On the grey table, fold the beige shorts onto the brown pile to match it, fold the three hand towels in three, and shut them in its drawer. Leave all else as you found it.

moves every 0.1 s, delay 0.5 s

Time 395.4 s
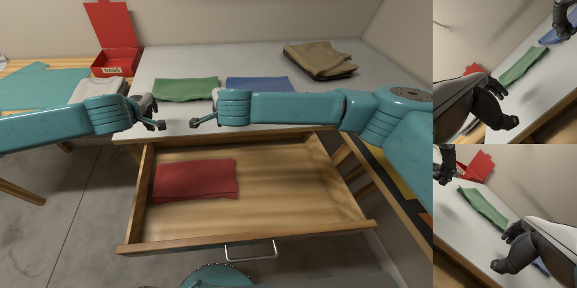C552 R501596360497595530491470595050t515514624i521579625m504580625e576554308 L449597354497595530509530405050t515486624i521421625m504421625e390552279 E495552

R497504526503500500500 L497504526503500500500
R497504521503499501500e489500501 L497504521503500500500
R497503515 L498503516
R498501511502500500500 L499502511502500500500
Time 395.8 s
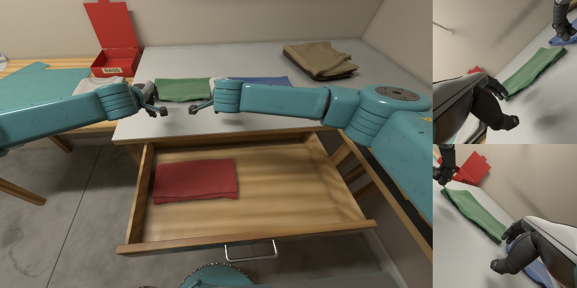C552 R498597375496593536491464593050t515514624i521580625m504580625e570555309 L446597370497593536509536407050t515486624i521421625m504421625e395552283 E495552

R499502506 L499501506
hold
hold
hold
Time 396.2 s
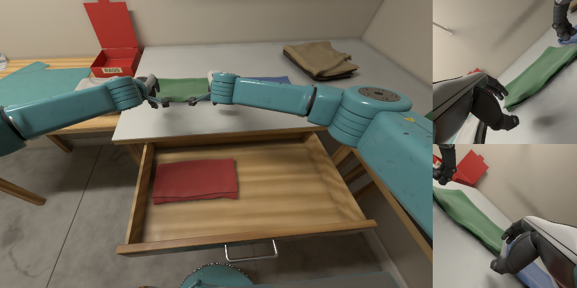C552 R497599387496592539491460591050t515514624i521579625m504580625e565555309 L445599382497592539508540409050t515486624i521421625m504421625e399554286 E495552

R500501504498500500500 L500502505498500500500
R499502508496500500500 L499503510496500500500
R499504512494500500500 L499504514494500500500
R498506513493500500500 L499506516493500499500
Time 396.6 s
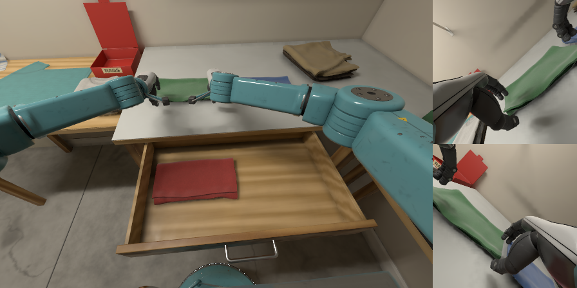C552 R496599388496591541491459591050t515514624i521579625m504580625e564556309 L444599383496591540508541409050t515486624i521421625m504421625e400554286 E495552

R499509513492500499500 L499509516492500499500
R499511511492500499500 L499511513491500499500
R499512508493500499500 L499511509493500500500
R500512506494500500500 L499511506495500500500
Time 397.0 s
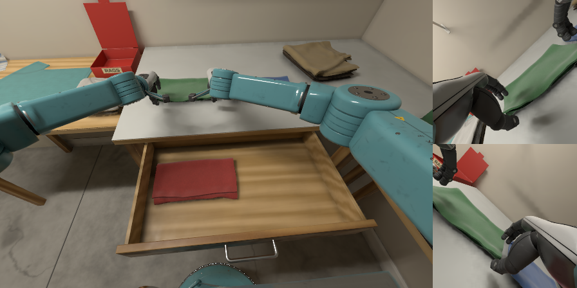C552 R496601392496594534491466593050t515514624i521579625m504580625e560555310 L444601388497594534508534406050t515486624i521421625m504421625e404553289 E495552

R500510503496500500500 L499510503496500500500
R500507502497500500500 L500508502497500500500
R500504501
hold
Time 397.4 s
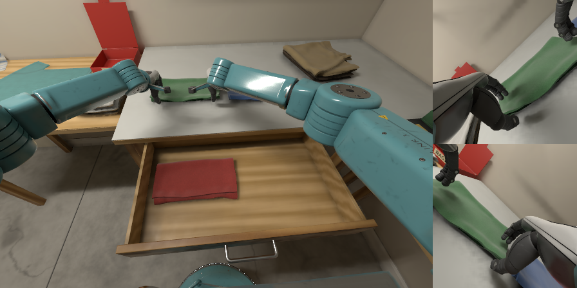C552 R496605395497597524490476596050t515514624i521579625m504580625e551554309 L444605392498597524509524403050t515486624i521421625m504421625e412553293 E495552

hold
R500500500
Rt500504500i500498500m500498500 Lt500496500i500503500m500502500
R500501501501500500500t500506500i500495500m500496500 L500501501501500500500t500494500i500505500m500504500
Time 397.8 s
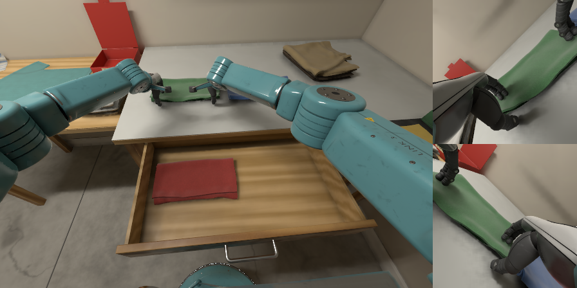C552 R496608396497598519490481598050t515514624i521579625m504579625e547555308 L444608393498598519509520402050t515486624i521421625m504421625e416554294 E495552

R500502503502500500500 L500502503502500500500
R500502503503500500500t500504500i500495500m500496500 L499502503502500500500t500496500i500505500m500504500
R500501503503500500500t500503500i500496500m500496500 L499502503503500500500t500497500i500505500m500504500
R500502503503500500500t500503500i500496500m500496500 L500502503503500500500t500497500i500505500m500504500
R499502503504500500500t500503500i500496500m500496500 L500502503504500500500t500497500i500505500m500504500
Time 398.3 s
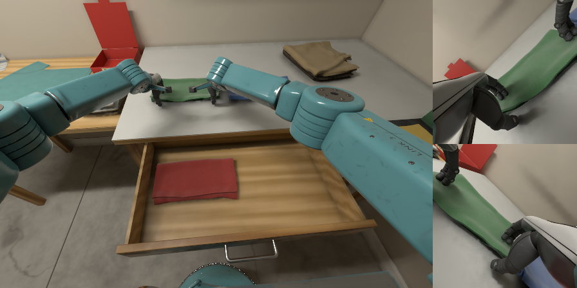C552 R495608396497598520490480597046t515517624i521578625m504578625e547555308 L444608393498598520509520402045t515483624i521423625m504422625e416554294 E495552

R499502503504500500500t500503500i500496500m500496500 L500502503504500500500t500497500i500505500m500504500e498500500
R500502503504500501500t500503500i500496500m500496500 L500502503505500501500t500497500i500505500m500504500
R500502503505500501500t500503500i500496500m500496500 L499502503506499501500t500497500i500505500m500504500
R500502503507500500500t500503500i500496500m500496500 L499503503506499501500t500497500i500505500m500504500
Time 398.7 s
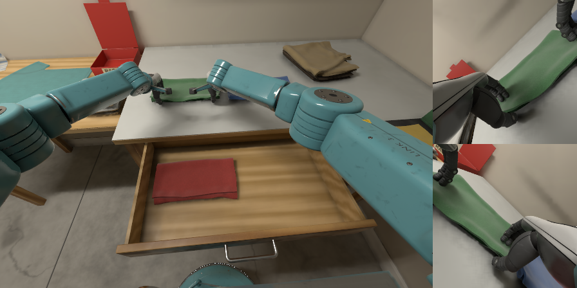C552 R495608398497597524490476596036t515521624i521572625m504573625e547556308 L443608394498597524509524403036t515479624i521428625m504427625e416555294 E495552

R500503503507501500500t500503500i500496500m500496500 L499503503506500501500t500497501i500505500m500504501
R500503503507500501500t500503500i500496500m500496500 L500503503507500501500t500497501i500505500m500504501
R500502503508500501500t500503500i500496500m500496500e505503500 L500502503508500500500t500497500i500505500m500504500
R500502503509500501500i500496500m500496500 L500502502509500500500t500495500i500506500m500506500
